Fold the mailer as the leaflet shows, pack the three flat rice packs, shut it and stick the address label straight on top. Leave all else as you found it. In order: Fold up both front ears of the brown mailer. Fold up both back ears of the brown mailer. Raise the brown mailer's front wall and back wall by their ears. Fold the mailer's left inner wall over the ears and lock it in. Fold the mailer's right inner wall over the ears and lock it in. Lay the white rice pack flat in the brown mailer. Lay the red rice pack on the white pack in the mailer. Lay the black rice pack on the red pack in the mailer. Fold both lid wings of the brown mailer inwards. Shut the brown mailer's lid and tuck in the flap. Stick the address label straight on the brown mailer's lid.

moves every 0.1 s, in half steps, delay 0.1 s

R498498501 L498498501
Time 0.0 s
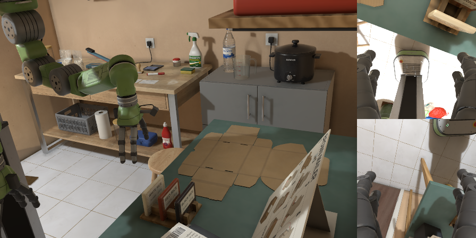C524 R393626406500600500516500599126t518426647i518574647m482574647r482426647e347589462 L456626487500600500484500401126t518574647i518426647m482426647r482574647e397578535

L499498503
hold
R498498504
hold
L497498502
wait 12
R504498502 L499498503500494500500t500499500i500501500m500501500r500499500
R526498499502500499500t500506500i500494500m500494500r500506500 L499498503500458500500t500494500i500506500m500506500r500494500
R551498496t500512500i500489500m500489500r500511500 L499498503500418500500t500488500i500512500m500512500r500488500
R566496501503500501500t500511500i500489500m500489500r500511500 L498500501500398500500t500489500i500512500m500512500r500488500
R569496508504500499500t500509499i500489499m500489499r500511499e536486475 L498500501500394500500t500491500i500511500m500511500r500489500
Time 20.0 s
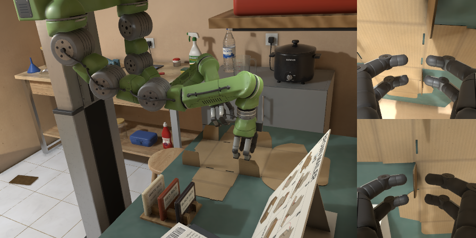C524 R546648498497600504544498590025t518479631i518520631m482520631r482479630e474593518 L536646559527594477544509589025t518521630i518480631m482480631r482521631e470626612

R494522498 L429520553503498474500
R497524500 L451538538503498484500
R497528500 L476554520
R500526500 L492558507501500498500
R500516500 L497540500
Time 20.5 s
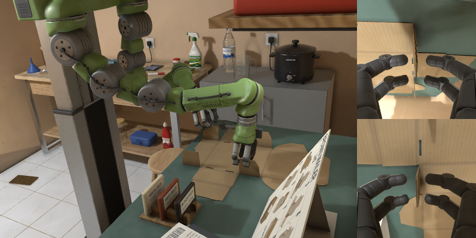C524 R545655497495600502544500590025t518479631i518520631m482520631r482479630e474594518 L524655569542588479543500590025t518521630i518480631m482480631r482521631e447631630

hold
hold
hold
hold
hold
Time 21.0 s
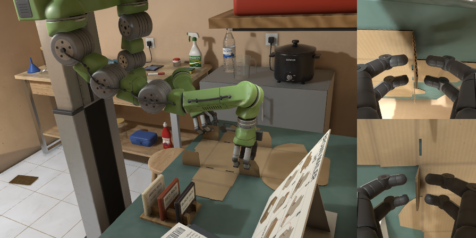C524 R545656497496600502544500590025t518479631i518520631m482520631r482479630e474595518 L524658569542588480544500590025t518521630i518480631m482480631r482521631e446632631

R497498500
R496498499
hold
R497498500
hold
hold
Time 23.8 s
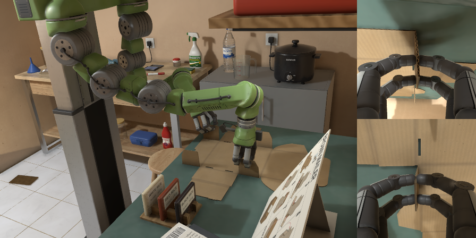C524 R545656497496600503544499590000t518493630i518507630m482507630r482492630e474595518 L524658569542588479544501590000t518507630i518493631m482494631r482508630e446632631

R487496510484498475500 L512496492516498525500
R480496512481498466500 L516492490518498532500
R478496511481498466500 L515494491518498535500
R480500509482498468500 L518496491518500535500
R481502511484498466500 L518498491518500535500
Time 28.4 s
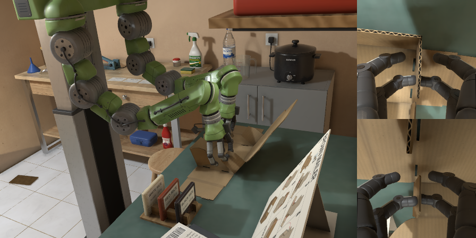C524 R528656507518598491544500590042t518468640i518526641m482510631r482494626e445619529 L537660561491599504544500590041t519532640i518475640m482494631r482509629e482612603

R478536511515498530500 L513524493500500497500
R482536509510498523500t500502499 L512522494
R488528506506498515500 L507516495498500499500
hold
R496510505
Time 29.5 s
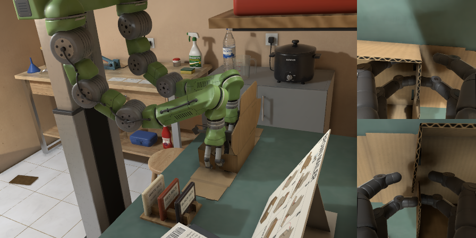C524 R524661508501600500544500590040t518469639i518525641m482510632r482495625e450615527 L540664560493600503544500590041t519532640i518475640m482494631r482509629e483614603

Rt500515500i500494502
Rt500514499i500494501
Rt500515498i500494501
Rt500515497i500493500
Rt500511498i500493500
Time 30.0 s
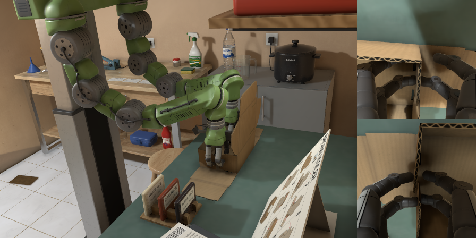C524 R524661508501600499544500590012t518489639i518517644m482510632r482495625e450615527 L540664560493600503544500590041t519532640i518475640m482494631r482509629e483614603

Ri500492499
Rt500506498i500491499
Rt500509494
Rt500511493i500490497
Rt500511493i500490497 Lt500499495i500488497m500505497r500497499
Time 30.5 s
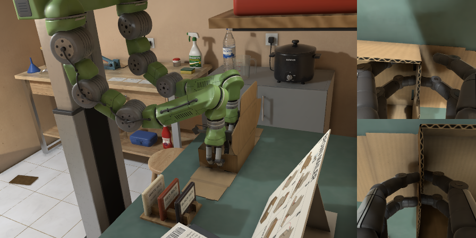C524 R524661508501600500544500590000t518500638i518514646m482510632r482495625e450615527 L540664560493600503544500590041t519532640i518475640m482494631r482509629e483614603

R497510503t500512492 Lt500494491i500493490m500501500r500501501
R497512503 L499500502t500490492i500499491
R497516503 Lt500492495i500506494
R499518504 L500494500i500509498
L500466500t500497499i500506499
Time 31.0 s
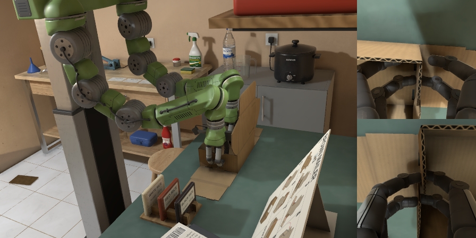C524 R524661509502600500544499590000t518503637i518516647m482510631r482495625e450615527 L540664560493600503543500590034t518523631i518473631m482494631r482510630e483614603

L500434500t500497500i500503499
L503416500t500498500i500503500m500483499r500511500
L502420504m500481498r500513499
L514436527496500502500m500484499
L530460555490502502500m500495500r500504500
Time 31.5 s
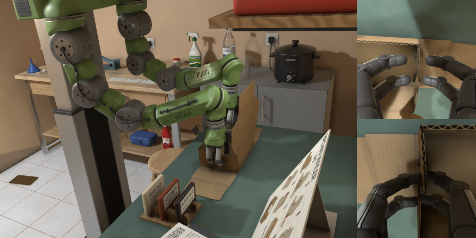C524 R524661509502600500544499590000t518504636i518517647m482510631r482495625e450615527 L540647560493600503543500590025t518520631i518479631m482480630r482520630e484606602

L546488580483502505500m500501501r500499500
L551510593481504505500
L555520598479504504500
L553522597479502504500m500501500
L551532590480502502500
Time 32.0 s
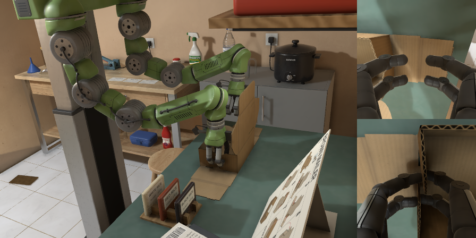C524 R524661509502600500544499590000t518504636i518517647m482510631r482495625e450615527 L551646579490599489545514588025t518520631i518480631m482479631r482521630e488606612

L542546578483502502500
L528566548490502500500
L511576519
L499554502
hold
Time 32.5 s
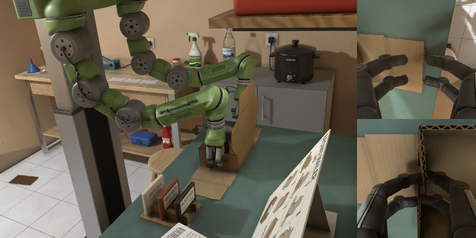C524 R524661509502600500544499590000t518504636i518517647m482510631r482495625e450615527 L560659595487596477546526585025t518520631i518480631m482479631r482520630e492612620

Le497466500
hold
L501500498
hold
L497508500
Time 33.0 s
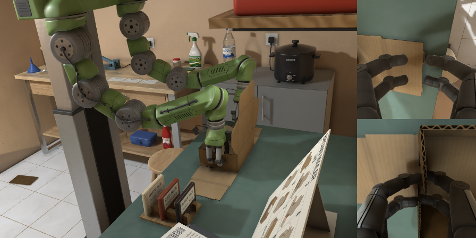C524 R524661509502600500544499590000t518504636i518517647m482510631r482495625e450615527 L559662595488597477546525585025t518520631i518480631m482479631r482520630e492613620

L494524501499498502500
L490534500499496502500
L491530495
L490520490
L490508484
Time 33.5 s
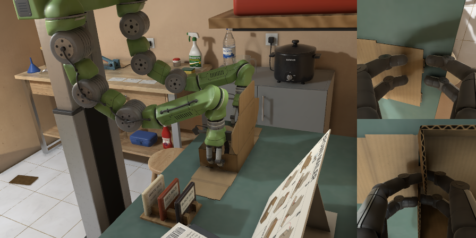C524 R524661509502600500544499590000t518504636i518517647m482510631r482495625e450615527 L558668594488597477545526585025t519520630i518480631m482479631r482520630e490615620

L489498486
L490486490t500499500
L495470491
L496458489t500496499
L491454482t500495499
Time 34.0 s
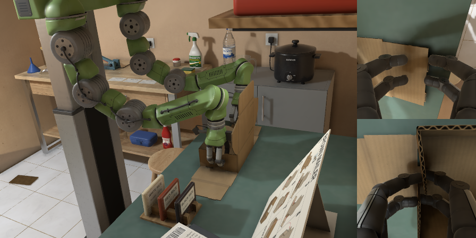C524 R524661509502600500544499590000t518504636i518517647m482510631r482495625e450615527 L557664592488597477545526586029t519524632i518480631m482479631r482520630e489615620

L486452476t500496499
L484452469502500501500t500499500
R496514502 L480458464504500498500t500501500
L479466460507500498500
L475474454508500496500
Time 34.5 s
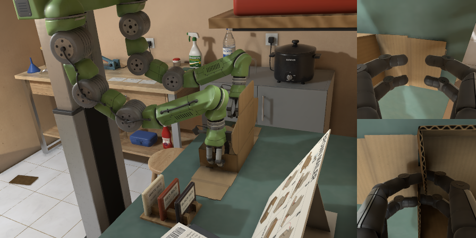C524 R524661509502600500544499590000t518504636i518518647m482510631r482495625e450615527 L553653585489597479545524586024t519520631i518480631m482479631r482520630e488612617

L475488451508500496500
L475504451508500496500
L477522458507500498500
L482540468505500497500
L489538481504500498500
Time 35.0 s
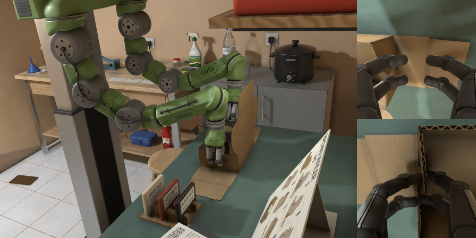C524 R524661509502600500544499590000t518504636i518518647m482510631r482495625e450615527 L547653574492599486545516588025t519521631i518480631m482479631r482520630e484612612

L496520492
hold
hold
hold
L517504539496500502500
L535508577490500502500
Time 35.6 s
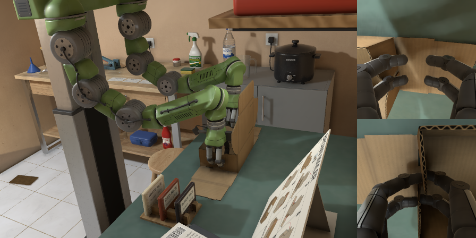C524 R524661509502600500544499590000t518504636i518518647m482510631r482495625e450615527 L546657572493599487546515588025t519521631i518480631m482479631r482520630e483615611

L545510600488498506500
L543514596488498506500
L533528573492498504500
L522542546496500502500
L509546520
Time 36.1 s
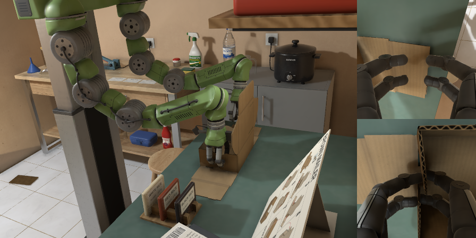C524 R524661509502600500544499590000t518504636i518518647m482510631r482495625e450615527 L556662594489597478544525586025t519521631i518480631m482479631r482520630e488615620

L501540506500500500500
L498524499
hold
hold
L495506493
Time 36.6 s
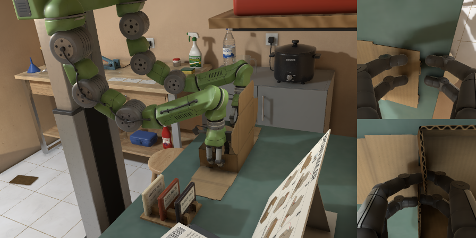C524 R524661509502600500544499590000t518504636i518518647m482510631r482495625e450615527 L557668596489597478544525586024t519520630i518480631m482479631r482520630e489617621

L493506487r500500501
L489506481t500501501
L488506480497502500500
hold
hold
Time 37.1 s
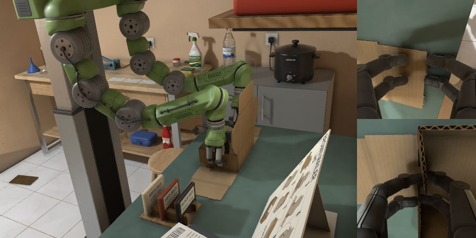C524 R524661509502600500544499590000t518504636i518518647m482510631r482495625e450615527 L556668593489597478544524586026t519522630i518480631m482479631r482521631e488617620

Lt500498501
hold
L494506495r500499500
L495496493
L495486493t499497501
L495476493
L496470492r500498498
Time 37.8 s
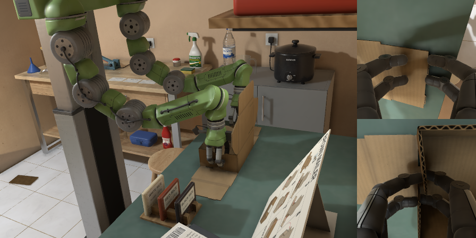C524 R524661509502600500544499590000t518504636i518518647m482510631r482495625e450615527 L556667593489597478544525586027t518522632i518480631m482479631r482522632e488617620

L493462487t500496498r500497498
L489454481
L486452473
L482456465502500501500t500496498
L480462458503500500500t500496498r500497500
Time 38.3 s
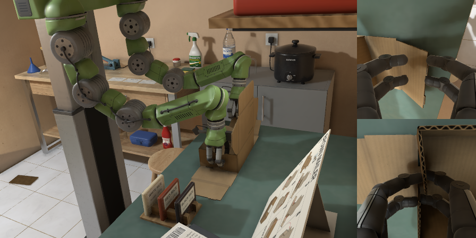C524 R524661509502600500544499590000t518504636i518518647m482510631r482495625e450615527 L554656590489597478544525586026t518521632i518480631m482479631r482521630e488614619

L476468453505500497500t501496497
L473478450507500498500
Re502504501 L472488449507500498500e486488479
L474504453507502498500e485494480
L476520457507502498500r500502503e485504483
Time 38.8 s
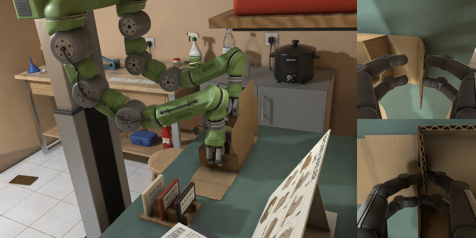C524 R524661509502600500544499590000t518504636i518518647m482510631r482495625e450615527 L549650579492598483545519587023t519518629i518480631m482479631r482517628e485611615

L479538465507500498500t500501501
L484548475507500498500t500502502r500507507
L492540488t500503502r500510509
L498512493r500505504
Lr500502500
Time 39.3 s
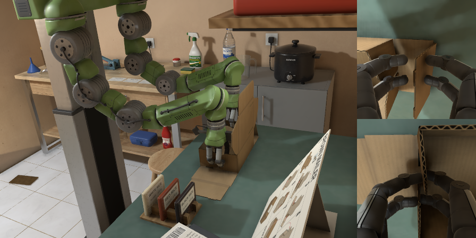C524 R524661509502600500544499590000t518504636i518518647m482510631r482495625e450615527 L546657573494599488546513588025t519520631i518480631m482479631r482521633e482614612

Lr500499498
L499500502t499499500i500503500m500503500r500494498
L504506508504500498500i500505500m500505500r500493499
L507512516509500495500i500505500m500505500r500498499
L511516522512500494500i500505500m500505500
L510518523512500494500i500505500m500505500
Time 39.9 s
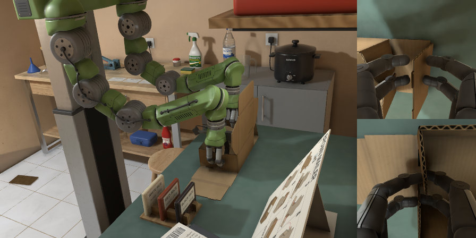C524 R524661509502600500544499590000t518504636i518518647m482510631r482495625e450615527 L547658575496599491546510588021t518520631i518483631m482483631r482518631e482614612

L511516524512500494500i500505500m500505500
L509514520511500493500i500505500m500505500
L507508513i500505500m500505500
Li500505500m500505500
Li500505500m500505500
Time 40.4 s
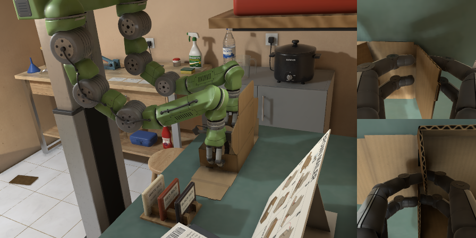C524 R524661509502600500544499590000t518504636i518518647m482510631r482495625e450615527 L549662580501600500546500589014t518520631i518490631m482490631r482520631e481616612

L498496499502500501500t501496499i500504498m500503498r500495498
L498480496t501490495i500510492m500510492r500487493
L496460492500500500500t500485492i500516487m500516487r500480488
L493450487t500487492i500516487m500516487r500481488
L491448485t500490495i500515489m500514490r500484491
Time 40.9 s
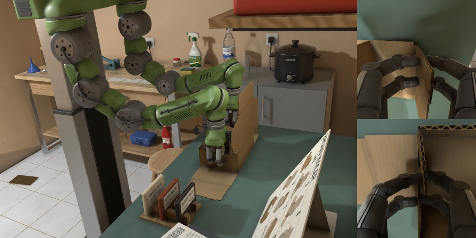C524 R524661509502600500544499590000t518504636i518518647m482510631r482495625e450615527 L549660580500600500546500589001t519514629i518497628m482497627r482514628e481614612

L489450478
L486454473
Re502504501 L484460466t500492495m500515489e499466486
Re502506501 L482466462i500515488e496464486
Re502506501 L478472457e494468485
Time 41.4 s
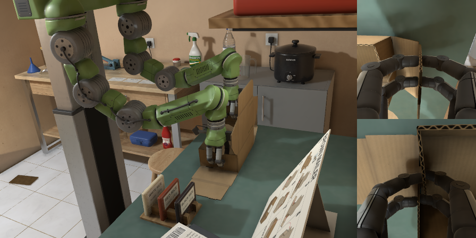C524 R524661509502600500544499590000t518504636i518518647m482510631r482495625e450615527 L546647574501600500546500589000t519512628i518497628m482497627r482513628e482607609

Re502506501 L477478456e495476483
Re502506501 L475486454e495480483
L475490454e495488483
L483496471e499494489
hold
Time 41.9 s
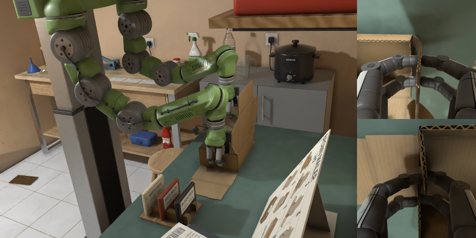C524 R524661509502600500544499590000t518504636i518518647m482510631r482495625e451617527 L540642562501600500546499589000t519512628i518497628m482498628r482513628e480601605

L498500499
L500498500
L502498501t500494497i500512491m500512491r500488494
L505496509t500498499i500505497m500504497r500496498
L509494518t500501500i500499500m500499500r500501500
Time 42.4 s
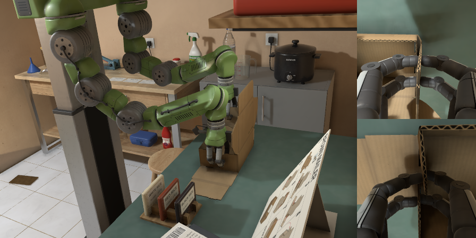C524 R524661509502600500544499590000t518504636i518518647m482510631r482495625e451616527 L540642561501600500546500589000t519512628i518497628m482498628r482513628e480601605

L515486530492500504500t500502500
L520476539482500509500t500502500i500498500m500498500r500502500
Re502502501 L524470547473500514500t500502500i500498500m500498500r500502500e516476534
L525470551469500516500t500505500i500492500m500492500r500506500
L533478568469500516500t500511501i500482501m500482502r500512501
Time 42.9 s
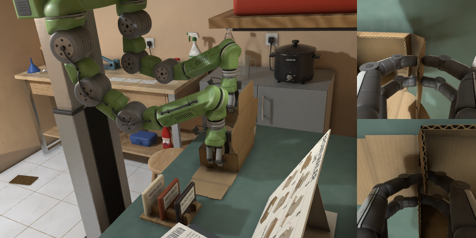C524 R524661509502600500544499590000t518504635i518518647m482510631r482495625e451617527 L544637569495599489545512588003t519515629i518495628m482496628r482515628e482599610

L541490582472500516500t500515502i500478502m500478502r500516504
L547504592473500514500t500510503m500482502r500512502
L548518593477500512500i500490501r500506501
L542544582481500511500r500500499
L533566568487500507500
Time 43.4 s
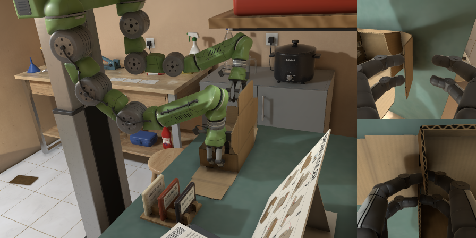C524 R524661509502600500544499590000t518504635i518518647m482510631r482495625e451617527 L554636589482592464542540582040t519529632i518473630m482473630r482531631e491595621

L517586537493500502500t499500499i500499500
L502588507r500499500
L482554468501500498500
L469510439
L461482425
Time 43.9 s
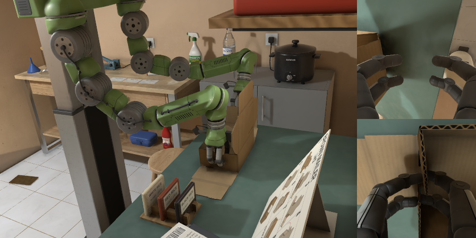C524 R524661509501600500544499590000t518504635i518518647m482510631r482495625e451617527 L557654596478588458540547578042t518529631i518472630m482472630r482529630e494603625

L458474422
L459478420
L460488422
L461498425
L461504427
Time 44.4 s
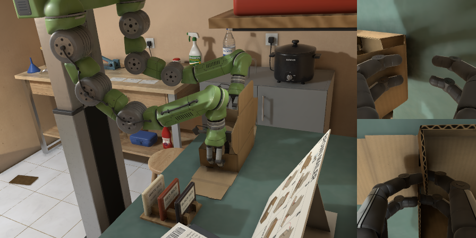C524 R524661509501600500544499590000t518504635i518518647m482510631r482495625e451617527 L547649576479589459541546579042t518529631i518471630m482472630r482529630e486607618

L461506430501500498500m500499501
L465510435504500498500
L472524449508500496500i500499501
L482542468509500495500
L491556482512500494500
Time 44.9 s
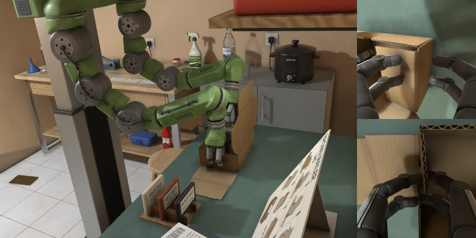C524 R524661509501600500544499590000t518504635i518518647m482510631r482495625e451617527 L539650560480590461541544580042t518529631i518472630m482472630r482529630e482610613

L497560495512500494500m500499501
L498540499i500500501
hold
hold
Li500501500m500501499
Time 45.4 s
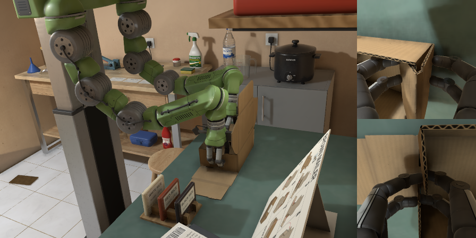C524 R524661509501600500544499590000t518505635i518518647m482510631r482495625e451617527 L538662557484593468543536583044t518529631i518470631m482470631r482529630e480613612

L500502500500500497500t500497500r500498500
L503504497496500492500t500494500r500495500
L502506494494500485500
L505504494492500481500t500499499i500505498m500504499r500497499
L508504493494500479500t500494497i500514495m500512496r500490496
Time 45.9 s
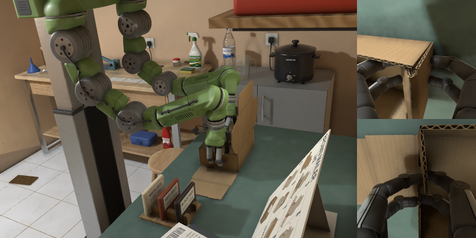C524 R524661509501600500544499590000t518504635i518518647m482510631r482495625e451617527 L538663557490593466545535582041t518526631i518470631m482471631r482526630e477615613

L511504493495498478500t500489495i500521491m500519492r500483492
L509502495496498476500t500488494i500519491m500519491r500481490
L509500495499498473500t500488496i500514495m500514494r500481492
L511498493501498473500t500490498i500509498m500510497
L511498493501496473500
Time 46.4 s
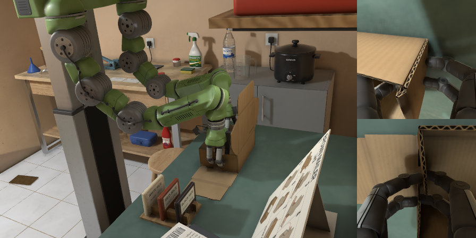C524 R525661509502600500544499590000t518504635i518518647m482510631r482495625e451617527 L542664557510593464550527582017t518519627i518485625m482487625r482518627e470619616

L511498493500496474500i500506499
L508500496502496481500i500506499m500509494
L507504498506498487500m500510493r500489494
L506504499508498491500
L506504502508498491500m500510493r500491495
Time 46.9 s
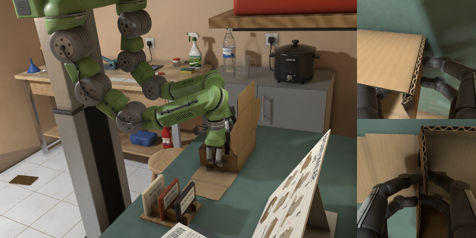C524 R524661508502600500544499590000t518505635i518518647m482510632r482495626e451616527 L544664557523592467550518585013t518515627i518486626m482487627r482514627e465621617

L506504502
L505504504m500510493
L505504504i500505499r500492496
hold
L505504504m500511492
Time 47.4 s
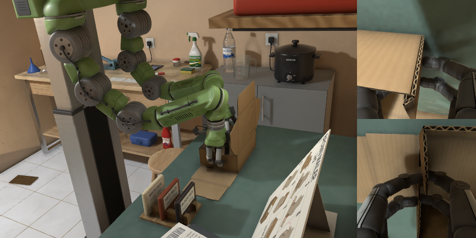C524 R524661508502600500544499590000t518505635i518518647m482510632r482495626e451617527 L544664557525592471550514586011t518514627i518487626m482487626r482513626e465621617

hold
Lt501498499i500505499
hold
Rt500498501i500489497m500480487r500516490 Li500503500m500510492r500494497
R496512505t500499500i500496499m500492496r500506497 Lt499500500i500501501m500509493r500496498
R496510505i500501500m500500501r500501500 Lt499501501i500500502m500508494r500497499
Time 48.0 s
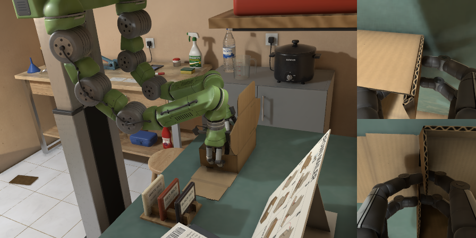C524 R524661508502600500544499590000t518504636i518518647m482510632r482495626e451617527 L544664557525592471550513586011t519514627i518487627m482487626r482512626e465621617

R496508505t500501499m500501500r500499500 Li500499502m500507494r500498500
R496504505t500500499i500503501m500502500r500499500 Lt500502501i500499501m500506495r500499500
R497498503t500498500i500502501m500503500r500498500
Rt500490500i500513502m500508500r500492502 Lm500505496r500499500
R499494502t500478497i500527501m500512499r500485503 Lt500500499i500503496m500501501r500497498
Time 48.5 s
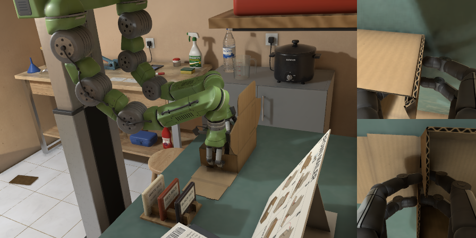C524 R524662509500600500543500590003t518502635i518521648m482512632r482493626e451617527 L545664557526592471550513586014t518516628i518486629m482487624r482513627e465621617

R499488502t500473497i500534500m500516499r500480504 Lt500497499i500506496m500503501r500495498
R499456502t500479498i500528498m500512499 Lt500492499i500510496m500508501r500490498
R497422500t500488499r500490502 Lt500493499i500509497r500491498
R500400500i500506498 Lm500508499
R498404499i500501499 Lm500508497
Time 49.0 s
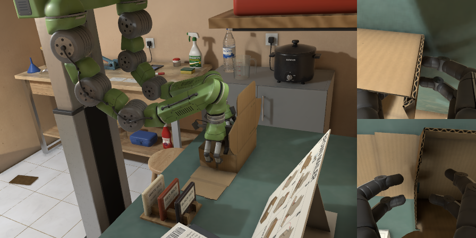C524 R524656509500600500543500590064t518474633i518554649m482528631r482474630e452614527 L545664558526592471550513586009t518513628i518488628m482487627r482512627e465621617

R500436500t500500498i500498499
Ri500497499 Li500506497m500508496
Ri500496499
R497500500i500496500
Ri500496500
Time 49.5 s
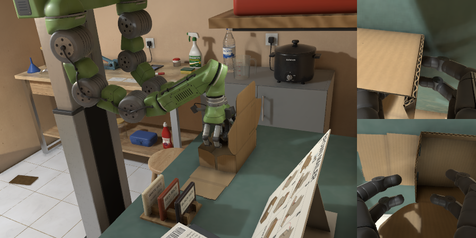C524 R524640509500600500543500590067t518472631i518554647m482529631r482472630e454606526 L545664558527592471550512586008t518513628i518489628m482488627r482511628e465621617

Ri500496500
Ri500495500
Ri500495500
Ri500495500
Ri500495499
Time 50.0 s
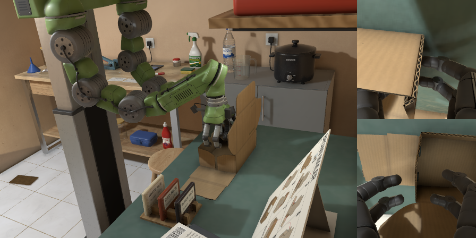C524 R524640509500600500543500590061t518471631i518549646m482529631r482471630e454606526 L545664558527592471550512586008t518513628i518489628m482488627r482511628e465621617

Ri500495497
Ri500495495
Ri500496494
Ri500496494
Ri500496494
